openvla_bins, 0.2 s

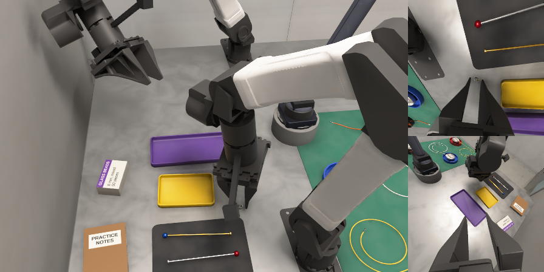R -103 -118 771, 51 86 7, -45 34 -82, 40. L 68 124 730, 15 66 74, -94 -13 31, 22. Camera 635, 0 -69 -72

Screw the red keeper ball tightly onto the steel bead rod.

128 128 128 128 128 128 137 127 126 127 103 126 130 74
